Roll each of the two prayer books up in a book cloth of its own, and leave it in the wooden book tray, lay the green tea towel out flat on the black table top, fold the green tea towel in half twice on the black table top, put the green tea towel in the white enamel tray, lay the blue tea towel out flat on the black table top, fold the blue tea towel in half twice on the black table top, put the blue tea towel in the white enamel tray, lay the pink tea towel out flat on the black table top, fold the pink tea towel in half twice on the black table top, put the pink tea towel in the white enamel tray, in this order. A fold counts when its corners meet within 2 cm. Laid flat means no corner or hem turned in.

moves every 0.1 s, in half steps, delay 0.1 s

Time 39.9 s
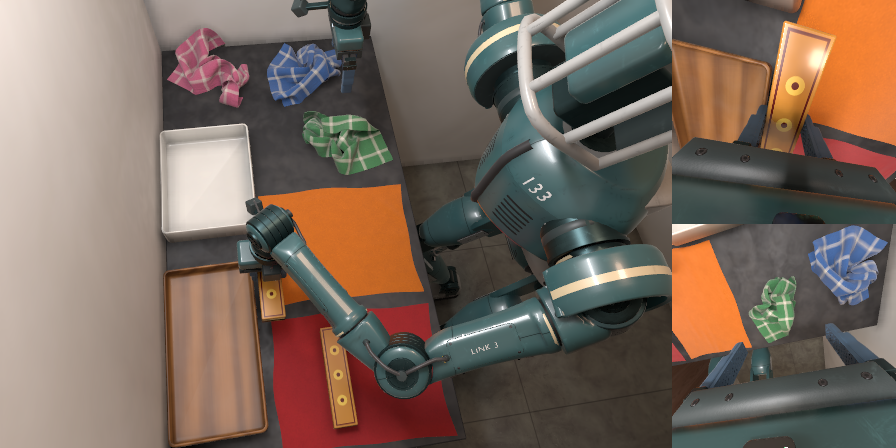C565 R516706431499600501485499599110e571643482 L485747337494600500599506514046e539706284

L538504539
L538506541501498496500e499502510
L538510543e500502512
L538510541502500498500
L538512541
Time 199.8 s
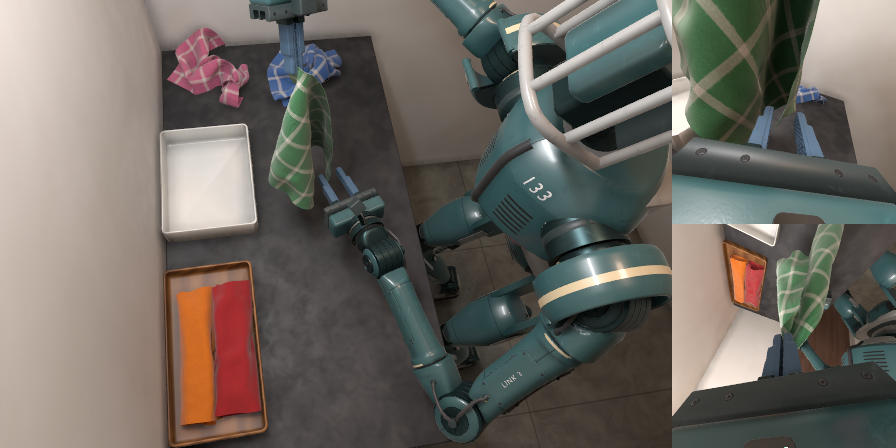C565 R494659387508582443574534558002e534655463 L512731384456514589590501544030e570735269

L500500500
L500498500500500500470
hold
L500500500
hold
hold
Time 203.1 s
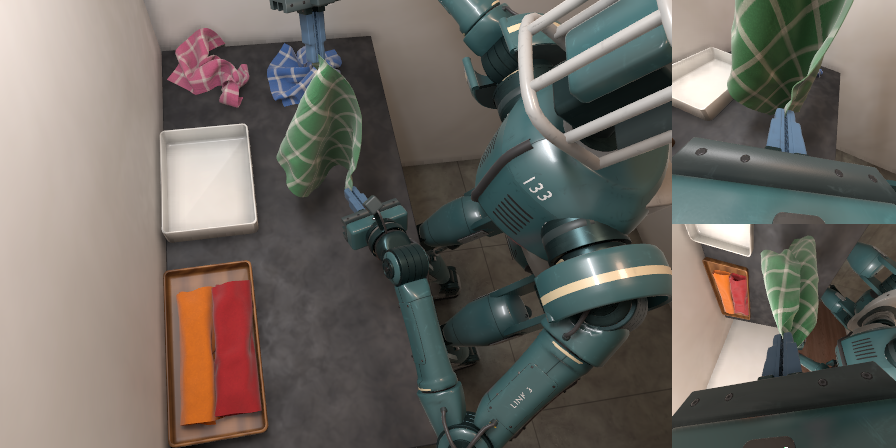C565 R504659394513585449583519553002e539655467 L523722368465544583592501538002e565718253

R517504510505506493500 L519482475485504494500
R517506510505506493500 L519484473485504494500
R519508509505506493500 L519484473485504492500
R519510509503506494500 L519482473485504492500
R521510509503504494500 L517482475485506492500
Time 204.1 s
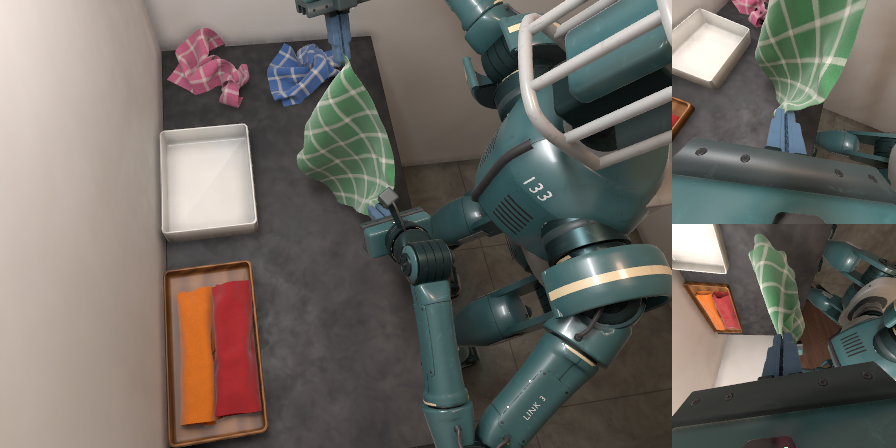C565 R515664399518587455589505545002e544657473 L533713354478569570595499531002e559699246

R521518507505506493500 L517484475485506492500
R523520505505506493500 L517484477485506492500
R523520505505506493500 L517486477485506492500
R521520505505506493500 L519486477485506492500
R523520505505506495500 L517486479486506490500
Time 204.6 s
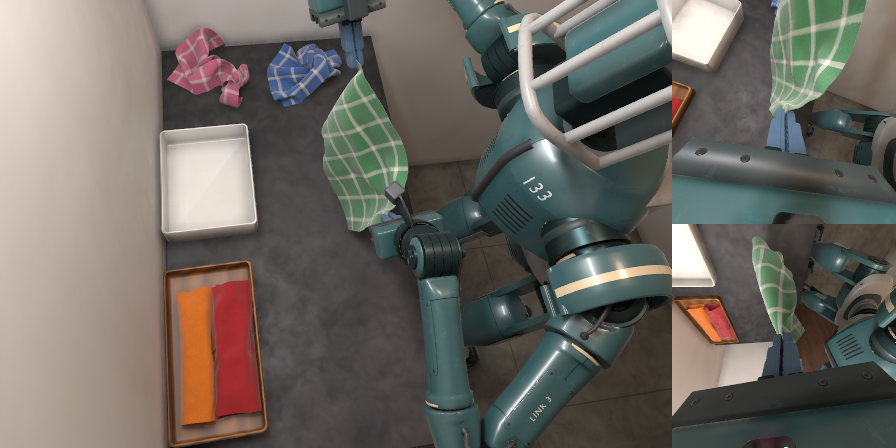C565 R521670401521588458592497540002e547660476 L538709347487579560596496526002e557691245

R523522503505506495500 L517486479486506490500
R523524503505504493500 L517488479485506492500
R523524503505504493500 L515488480485506492500
R521524503505506495500 L516488482487506492500
R520524501505506495500 L516488482487504492500
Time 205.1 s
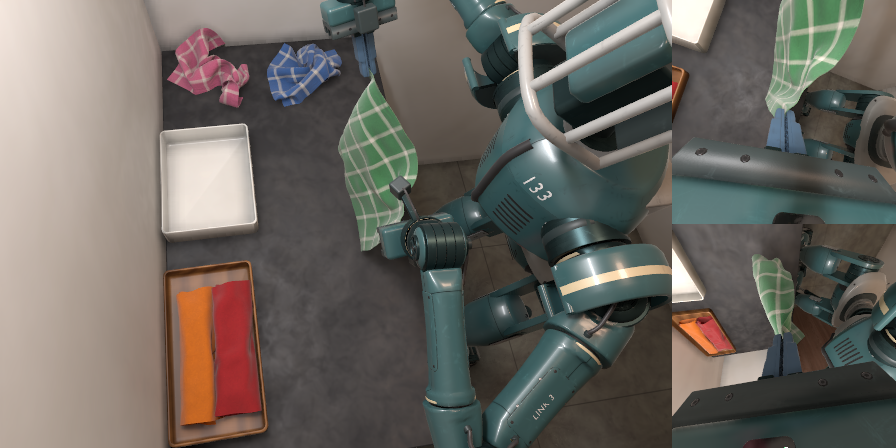C565 R527676401524589461593490535002e550662478 L543705341497587549597491522002e555685246

R522524501505506493500 L516490482487504492500
R522526501505506493500e513502508 L516490484489506491500
R520526501505504495500 L514490484489506491500
R520524499505504495500 L514490484489506491500
R518524500505506495500 L512492486489506491500
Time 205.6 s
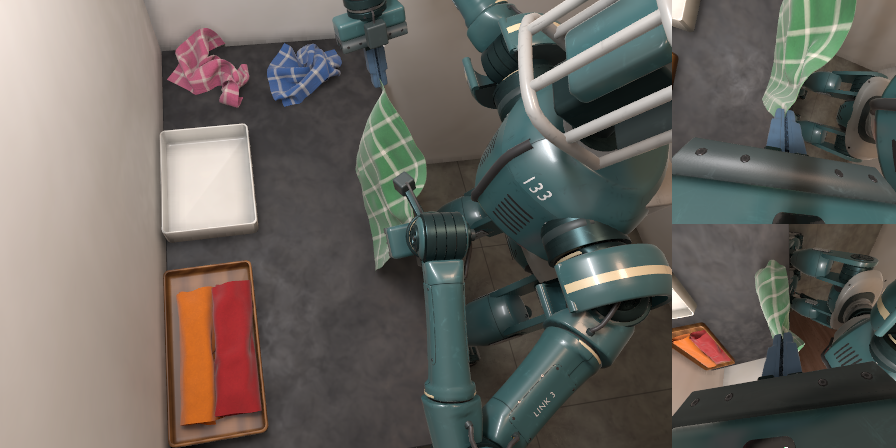C565 R532683402526590465594484530002e553663480 L547702337506592539597485518002e553681247

R518524500503504495500 L513492488489504493500
R518524500503504495500 L513492488489504493500
R518522498503504495500 L511492488489504493500
R516520498504504497500 L511494490491504493500
R516520498504504497500 L511494490491504493500
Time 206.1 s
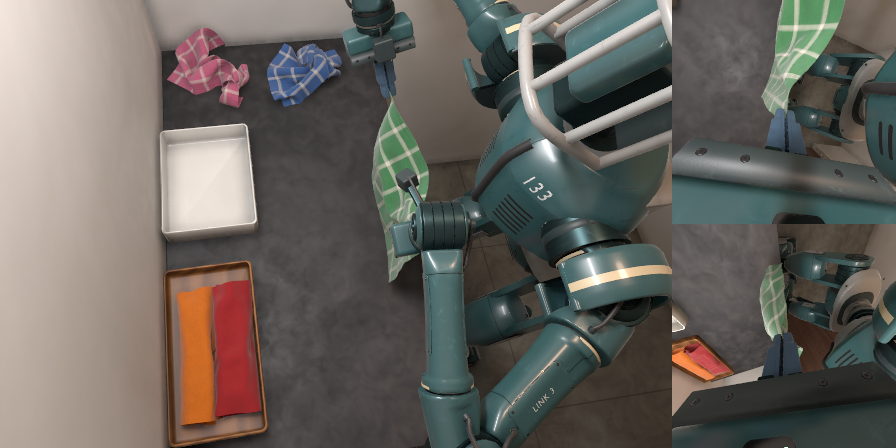C565 R538690401528590467595479525002e554665482 L550700333515595528597480516002e551678249

R516520498503504495500 L509492491493504493500
R514518498503504495500 L507494493493504495500
R512516498504504497500 L507494495493504495500
R512516498504502497500 L509494495493504495500
R510514499502502498500 L507496495495502497500
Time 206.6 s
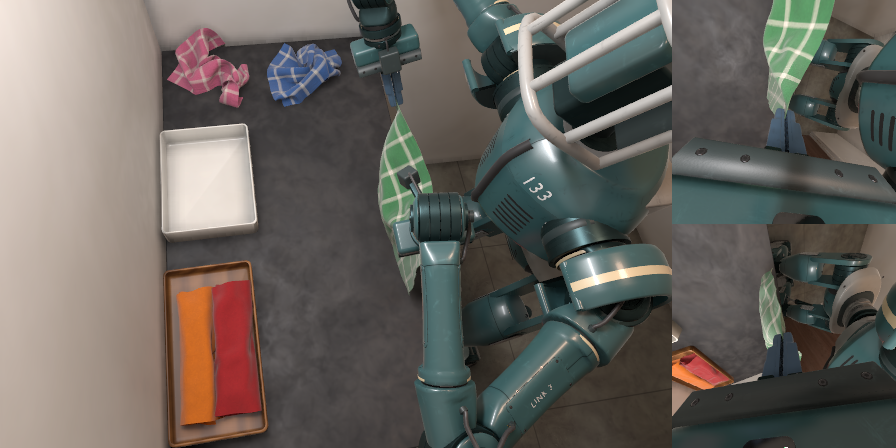C565 R541695401530590470595476521002e555666482 L553698331521596521596476514002e549675251

R510512497502502498500 L505498495495502497500
R508510497 L503496495495502497500
R506508499502502500500 L504496497497502496500
R504504499
hold
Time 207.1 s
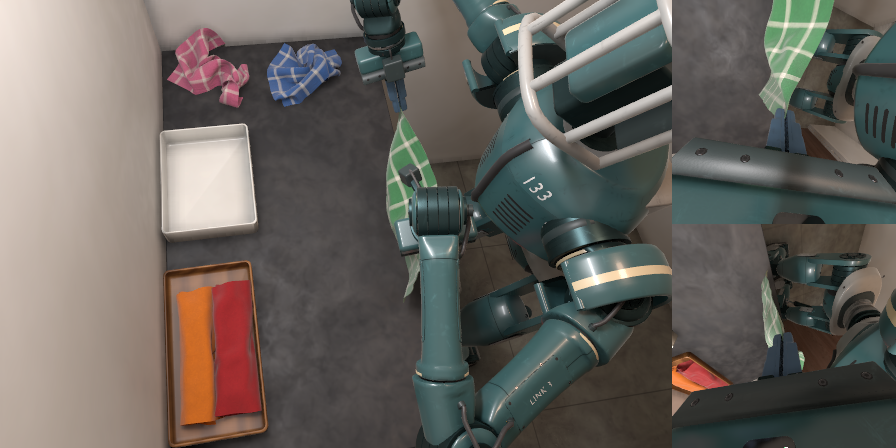C565 R543697400530591470595475519002e556667483 L554697330523596518596474513002e549675252

hold
hold
hold
hold
hold
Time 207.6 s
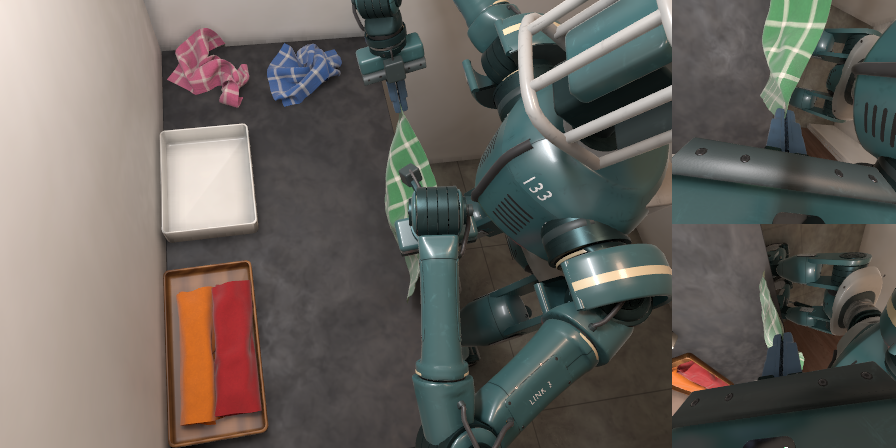C565 R543697400530591470595475519002e555667483 L554697330524596518596474513002e549675252

hold
hold
hold
hold
hold
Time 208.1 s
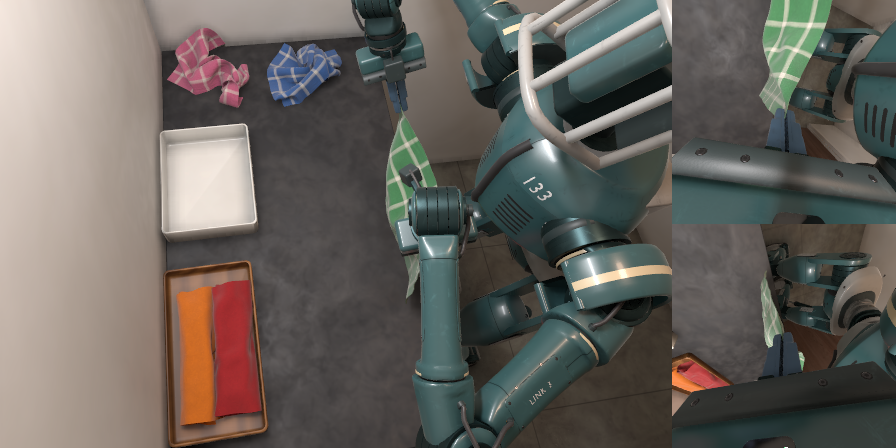C565 R543697400530591470595475519002e555667483 L554697330524596518596474513002e549675252

hold
hold
R500500502 L500500498e504492497
R499500504 L499500496e507486493
R499500506 L501500494e509484493
R499500506 L501500494e511482490
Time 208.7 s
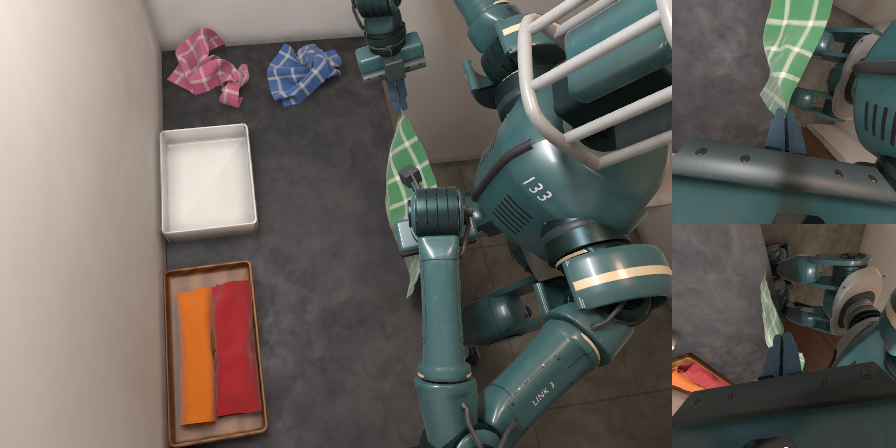C565 R543697401530591470595475519002e556667483 L554697329524596518596474513002e550672250

R501502506 L501500494
R499500506 L501500492
R499500508 L501500492
R499500508 L501500492
R499500506 L501500494498500500500
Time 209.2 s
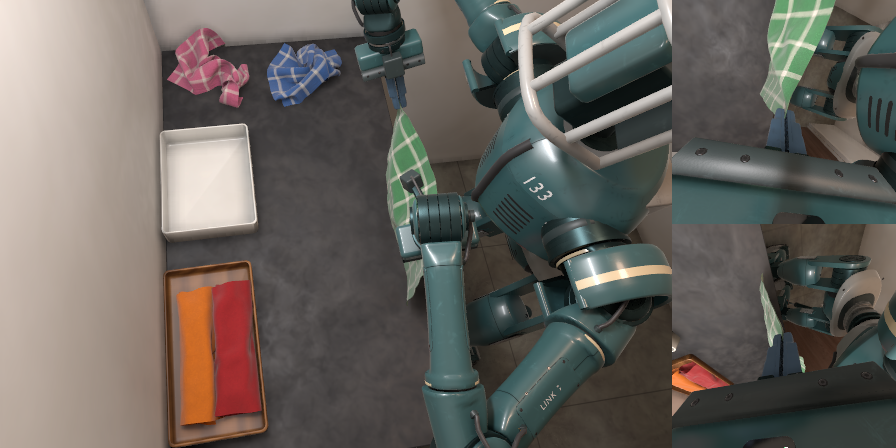C565 R543697403530591470595475519002e558668484 L554697327524596518596474513002e552671248

R499500506 L501500494
hold
R498500502 L500500498
L500500498
R500500502
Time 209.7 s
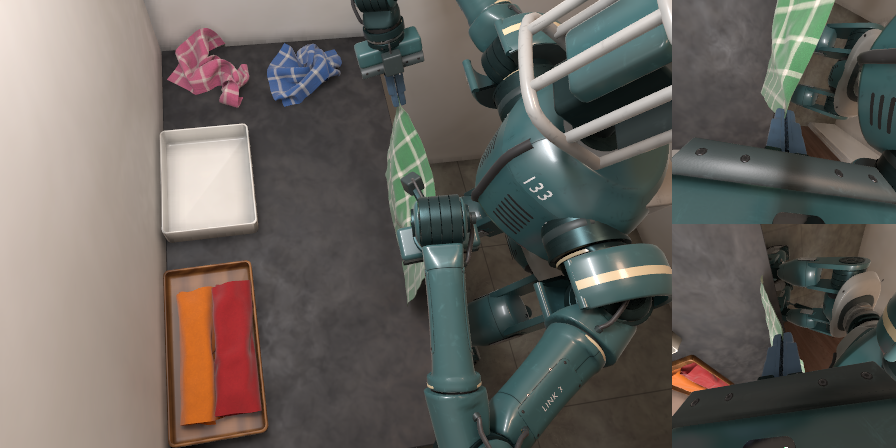C565 R542697404530591470595475519002e558668484 L554697326523596517596474513002e553671248

hold
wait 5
R500500502 L502500498
R499500504 L501500496
R499500504 L501500496
R499500504 L501500494
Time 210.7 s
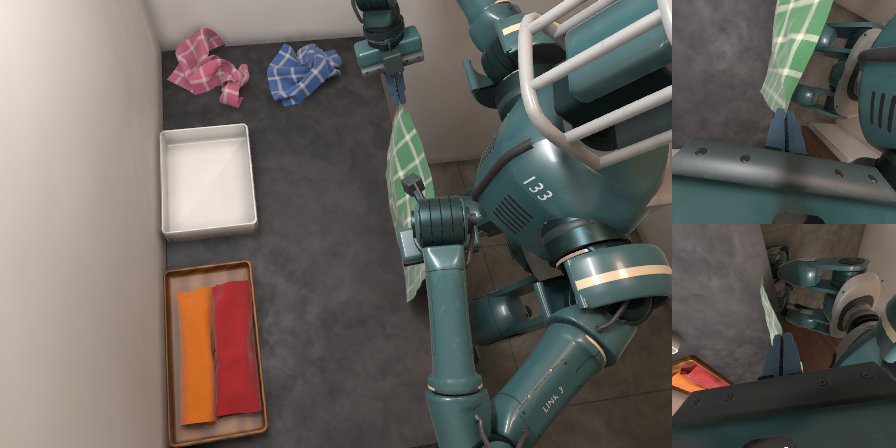C565 R542697404530591470595475519002e559668485 L554697326523596517596474513002e553672247

R501500506 L501500494
R501500506 L501500494
R499500506 L499500496
L499500496
R499500504 L499500496
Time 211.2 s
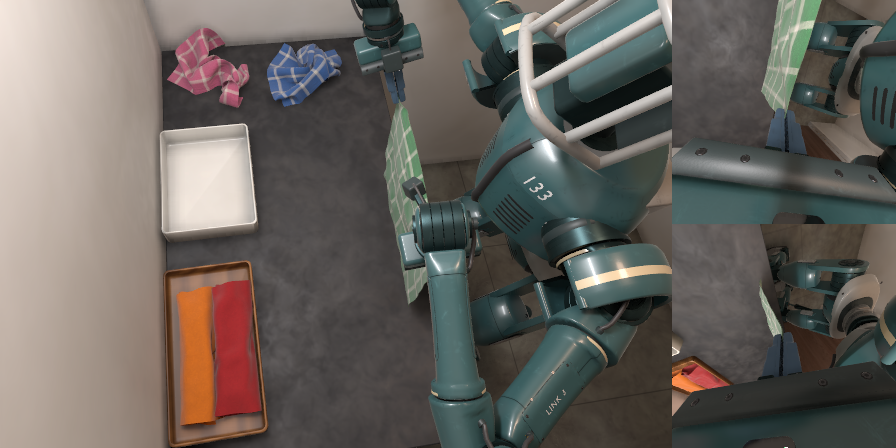C565 R542697406530591470595475519002e560669485 L554697324523596517596474513002e554672246

L501500496
R500500502
R500500502
L500500498
hold
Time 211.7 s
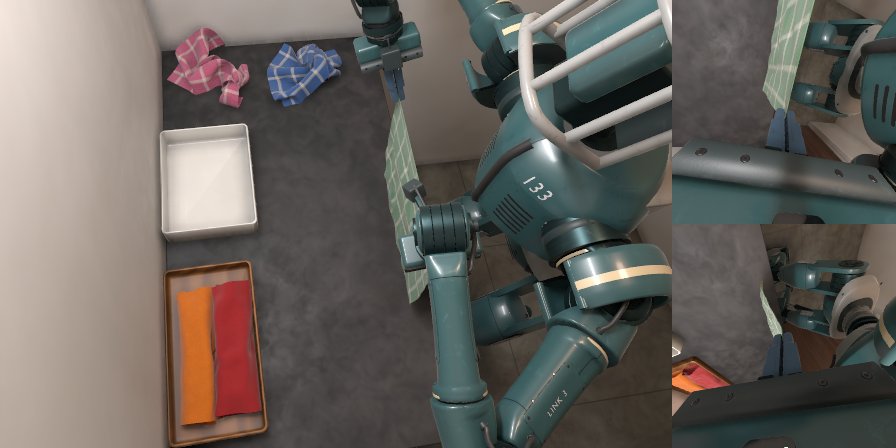C565 R542697407530591470595475519002e561669485 L555697324523596517596474513002e555672245

hold
hold
hold
hold
hold
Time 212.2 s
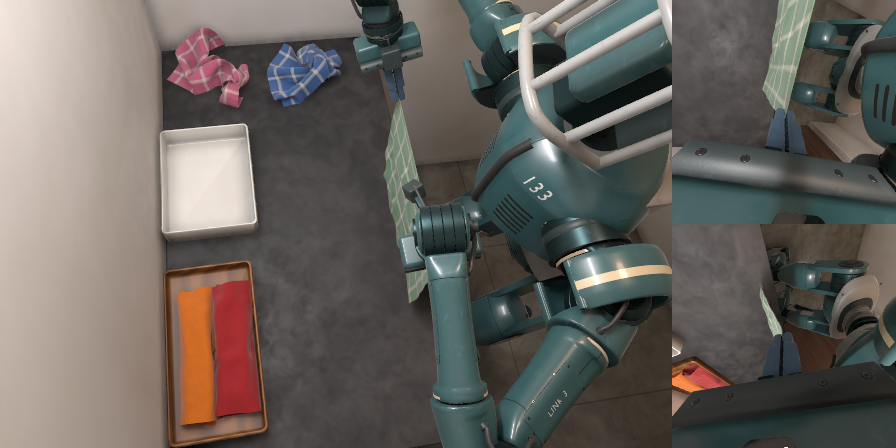C565 R542697407530591470595475519002e561669485 L555697324523596517596474513002e555672245

hold
R502502502 L504504501
R506506501502500498500 L508508503502500498500
R510510501501498496500 L512512502
R512510500 L512516502499502496500
R512512500500500498500 L514518502499502496500
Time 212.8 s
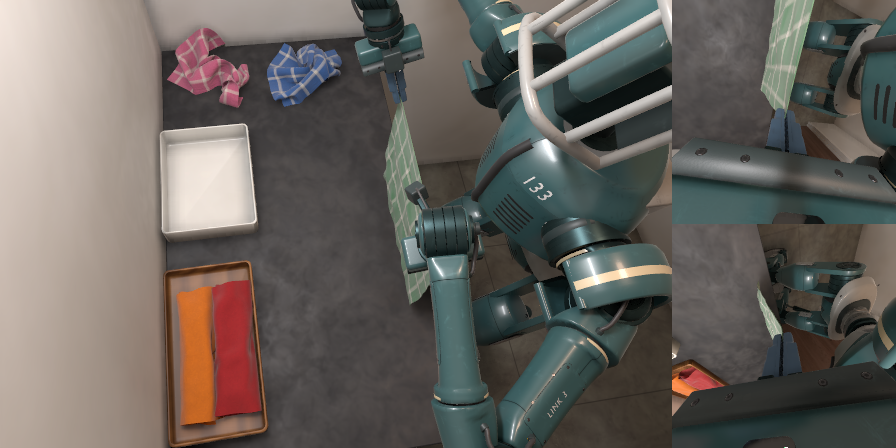C565 R545699407532590471594473519002e561669486 L557700324526595517595472512002e555673245

R512514500499500496500 L512518502
R510516501 L510518503502500498500
R506516501 L506518501
R500516500 L500518500
R494516499 L494520499
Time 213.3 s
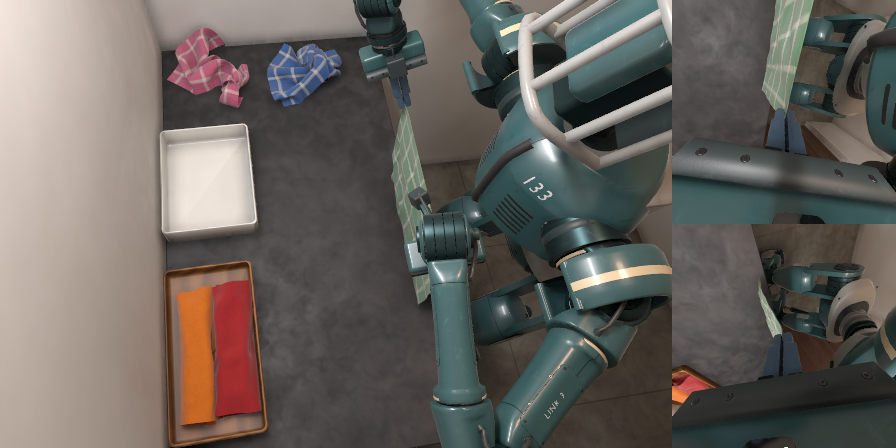C565 R546703407534590471594471520002e563671486 L559705325527595518595471512002e556677244

R490518499 L490520497
R486520498 L486520498
R482522498 L482520498
R477524497 L477522497
R477524497 L477522495
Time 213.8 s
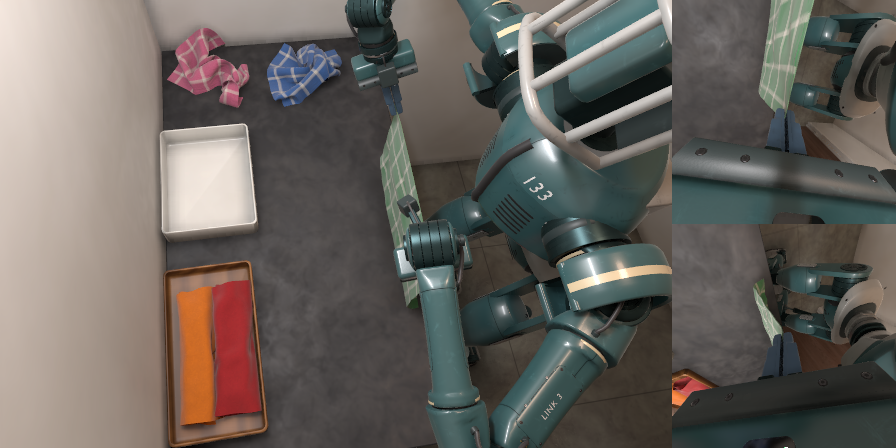C565 R542709406534590471594471519002e561672486 L555711324527595518595471512002e556680244

R477524497 L477522495
R477524497 L477524497
R477524497 L475526497
R473526498502500500500 L473526496
R471526496 L473526496
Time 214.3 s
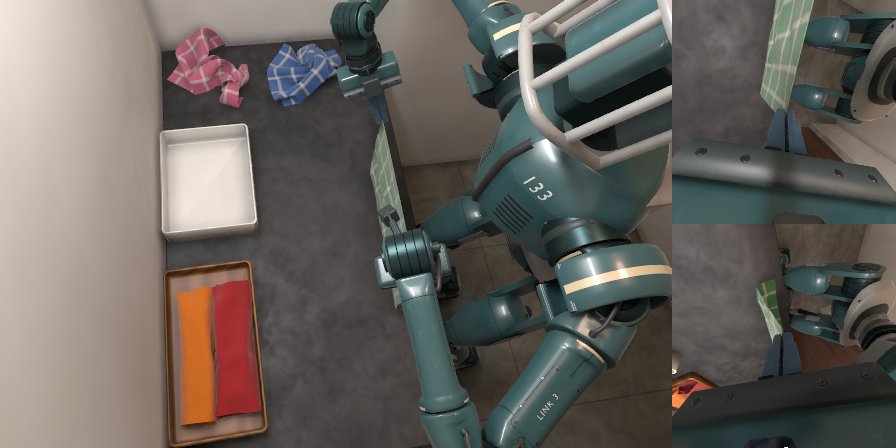C565 R534716405534590471594471519002e557673484 L547718323527595518595471512002e557684244

R471528496 L471526494498500498500
R469528496e483498490 L469528494
R467528496502500502500 L467528496
R467528494 L467528494
R467530494502500500500 L465530495
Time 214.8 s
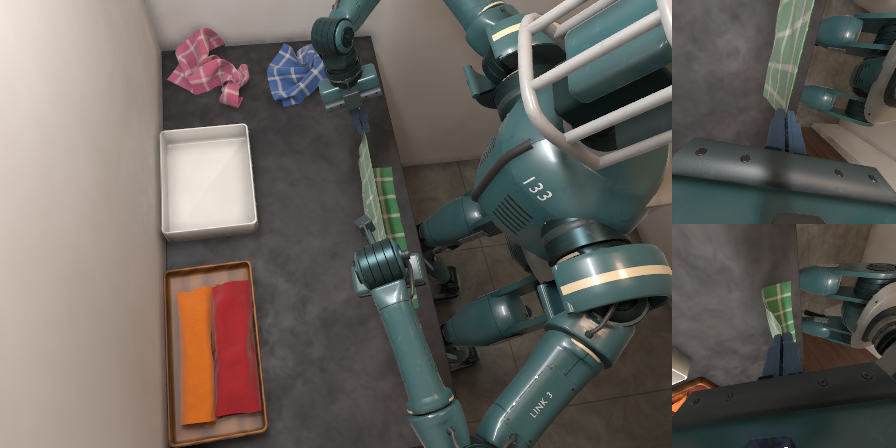C565 R526724404534590472594471519002e551673480 L539726322528594517595470512002e556688245

R465530497 L465530495
R465530497502500500500 L465528495
R465530495 L465528495500500498500
R465528495502500500500 L465530495
R465528497 L465528495
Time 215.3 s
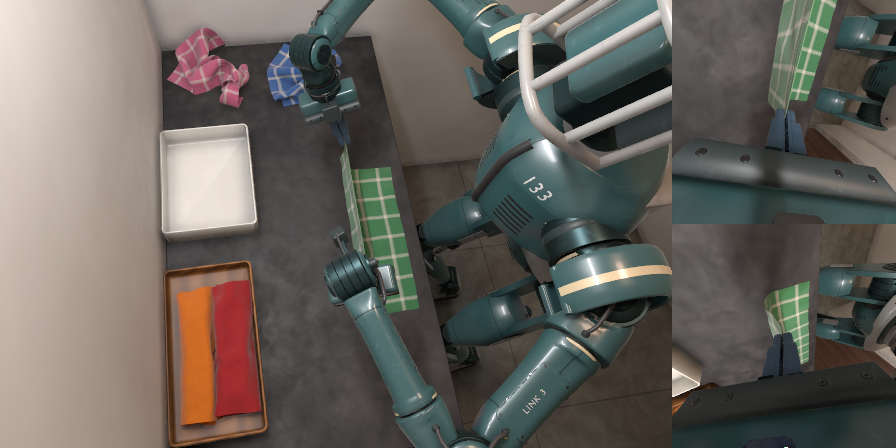C565 R517731402535590473593470519002e544675476 L530733320529594518594469512002e554691248

R467528496502498500500 L467528494498500500500
R467528496 L469528494
R467528496502500500500 L469528494
R469528494 L469526494
R469528494502500502500 L467528494
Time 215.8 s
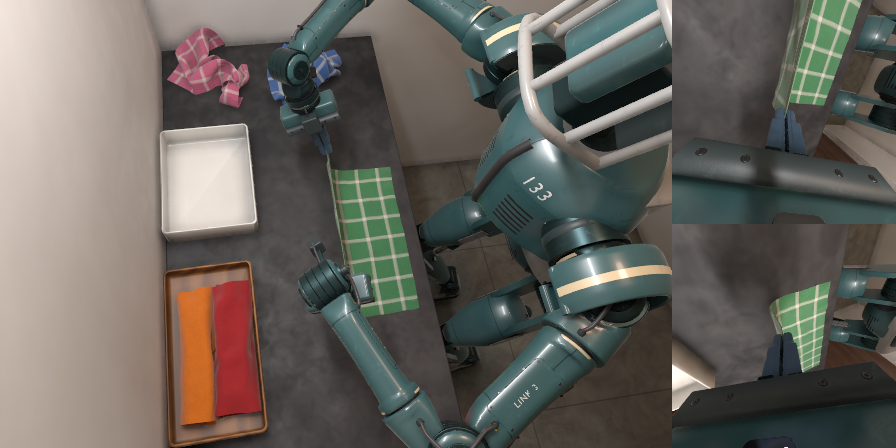C565 R507740401535590475593469519002e537678470 L520741319529594517594469512002e552694251

R467530496504500501500e477500477 L465528495498500498500
R465530497e474504473 L467528494e486502518
R465528497502500500500 L467528494
R467528496502500500500 L467528494500500500500
R467528496502498500500 L469530496
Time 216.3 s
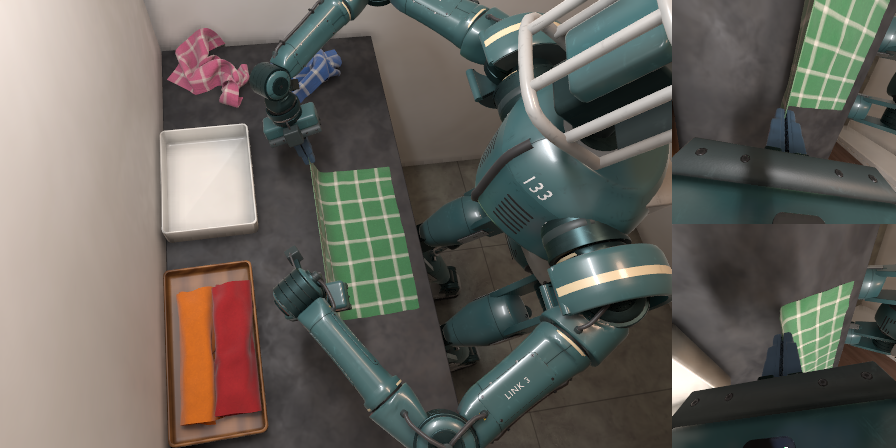C565 R499747400536591477593468519002e531680463 L512748318530594516594468513002e549696256

R467526496504498499500 L469528494
R469526496 L469524494498502498500
R473524496 L471522496
R473522498502500502500 L473522498
R475520497 L477520495
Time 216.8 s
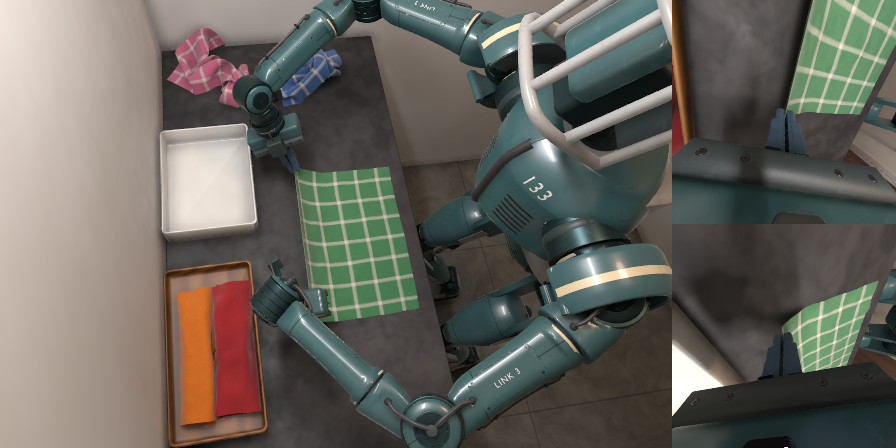C565 R490754398536591479593468519002e526684456 L503756316531594515594467512002e546697261

R479518497502500500500 L479518495
R479514497502500500500 L479516497
R482514498 L482514498
R484514498502500502500 L483512496
R484512498 L485512496
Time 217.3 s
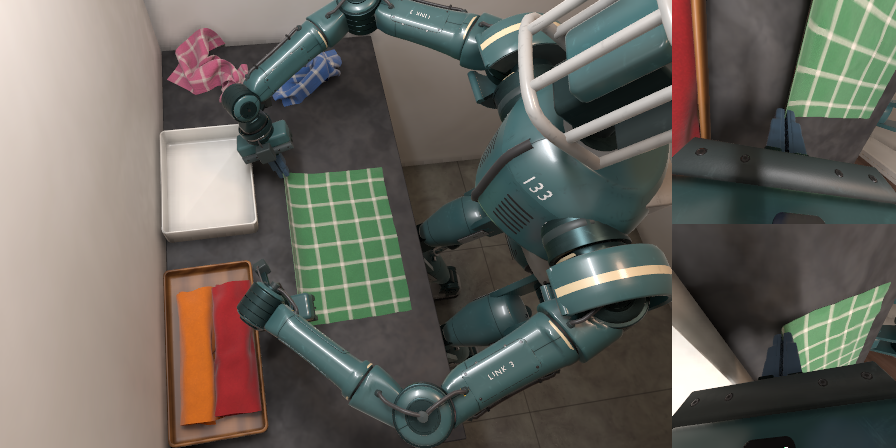C565 R486758398536591480593468518002e524686451 L498759316531594515594467512002e544699265

R484510498 L486512498498500500500
R486510498502500500500 L486510498
R490508499 L490506497
R494506499 L494504499
R496502501 L496504499
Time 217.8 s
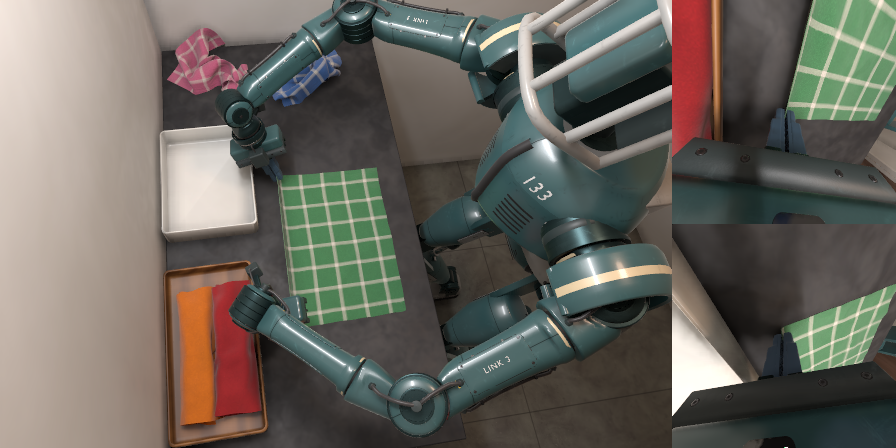C565 R482760397536591481593467518002e522688447 L495762315531594514594468512002e542699268

hold
L500500500
hold
R500500500502500500510 L500500500500500498510
R500500500502500500509 L500500500500500498509
R500500500500500500515 L500498500500500500514
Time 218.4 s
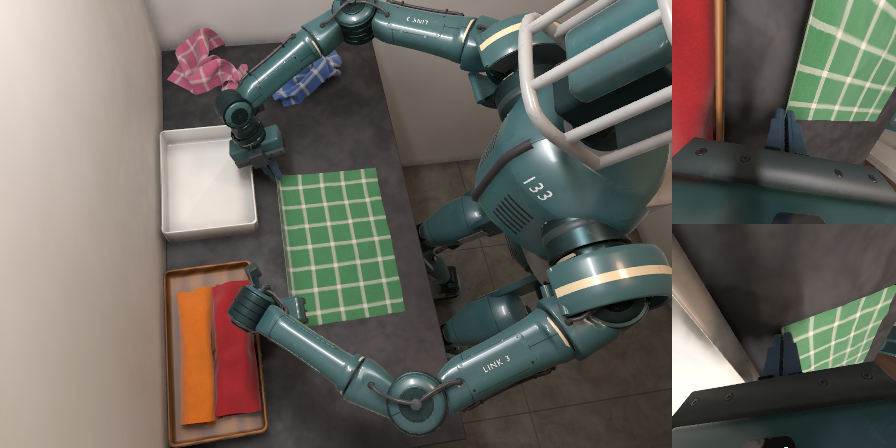C565 R482760397536592482593467518011e522688446 L495762315531594514594467513011e542699269

hold
R500500500500500502507 L500498500500500500509
R499498504 L499496496
R498496512500500502500 L501494490500500502500
R496492519498500502500 L502492482
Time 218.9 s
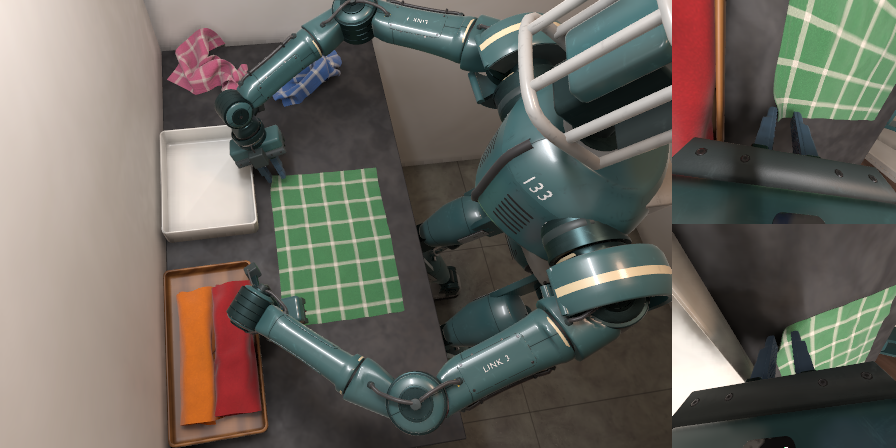C565 R482760399535592482593468518021e522688448 L495761314531594514594468513021e542699268

R497490521498500502500 L503492477498500502500
R496490519501500504500e504486514 L502490482499500504500
R498490514501500504503 L502490486499500504503
R501488508501500504500 L505488491499500504500
R507486505501500506500 L508486497499500506504
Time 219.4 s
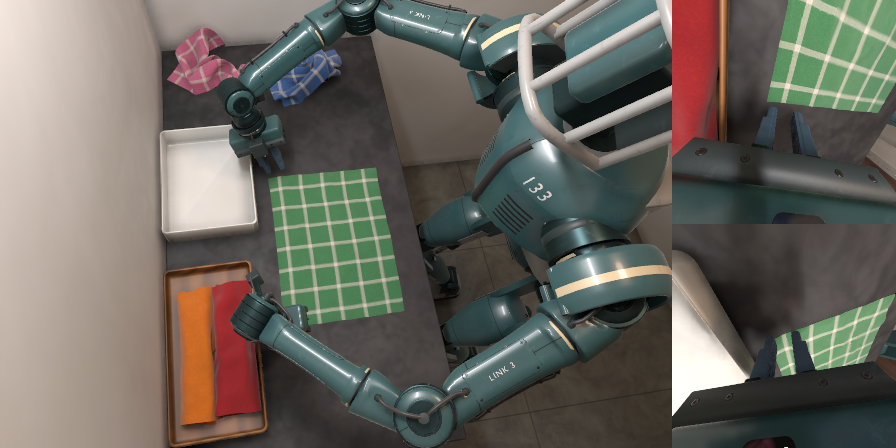C565 R481758403532593481594471518024e524685452 L496759310528595513595471513024e544697263

R513486504501500508500 L512486500499500506500
R519484503503500508504 L516484502497500506500
R523482505505500509500 L522482501497500508500
R527480504505500509503 L527482502497500510505
R531480504505502509500 L531480504495500511500
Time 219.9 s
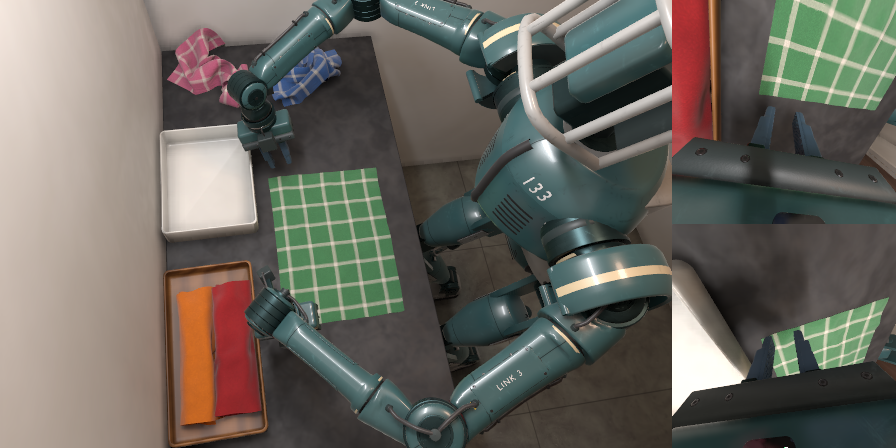C565 R486753404524596484596478517031e528681459 L500755310521597511597478513030e548695256

R531480506506500511503 L531480504495500509503
R533482506506500511500 L533480504495498509500
R533482506506500511503 L533482504495498509503
R533482506505500509500 L531482504495500509500
R531484504505500509500 L531484504497500508500
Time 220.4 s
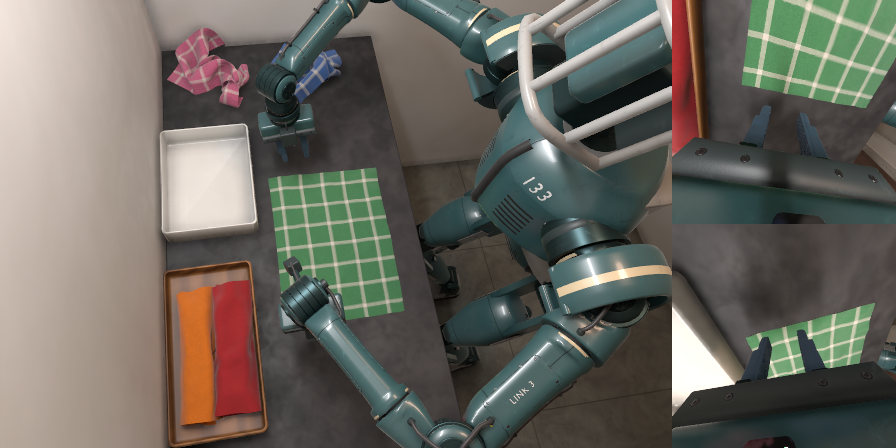C565 R495747405513599490598489516037e535677467 L510749311511599506598488515037e553693250

R527486504505500507500 L527486504497500506500
R523486503505500507503 L525488505497500506503
R517488504505500505500 L519490503497500505500
R514492502503500504500e507490505 L512492500498500502500
L506496501
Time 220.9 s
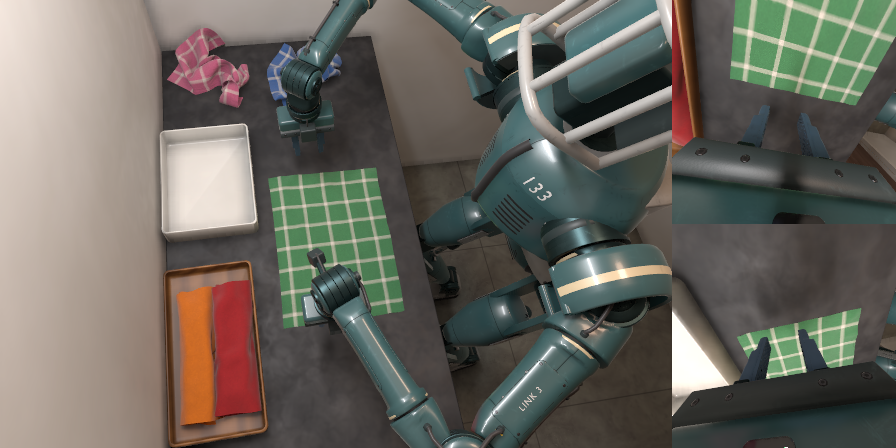C565 R501744406506600494599494515040e538675471 L516746312506600504599494515040e555692247

hold
hold
L500500500
hold
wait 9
R504506497502500502500 L503506504498500502500
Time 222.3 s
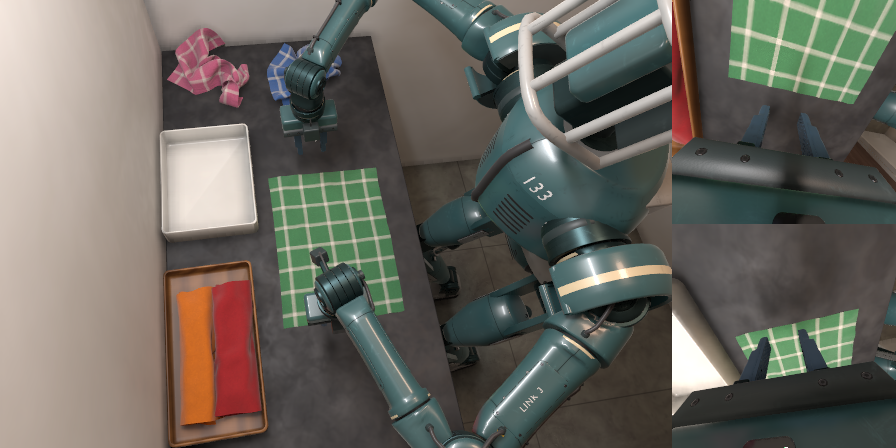C565 R501744406506600494599495515040e538675471 L516746312506600504599494515040e555692247

R507514495 L505514507
R511520490502500502500 L506520513
R513524488503500504500 L506524515498500502500
R514526488503500504500 L506526517
R516528486503500504500 L508526517498502502500
